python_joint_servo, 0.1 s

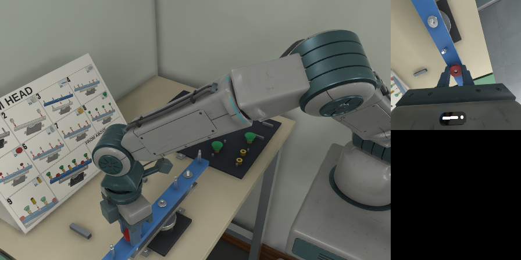R joints -75 47 -43 91 36 57 130, 445 409 107, 0 -1 -100, -94 33 0, 27. Torso joints 566. Base. Camera 97 761 738, 40 -69 -60, -86 -51 2
arm.servo_j([-1.302, 0.825, -0.742, 1.583, 0.632, 0.995, 2.274])
arm.gripper.move(0.027)
torso.move(0.566)
base.move(0.000, 0.000, 0.000)

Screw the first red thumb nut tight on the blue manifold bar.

arm.servo_j([-1.309, 0.825, -0.748, 1.582, 0.624, 0.998, 2.282])
arm.gripper.move(0.000)
base.move(0.000, 0.000, 0.001)
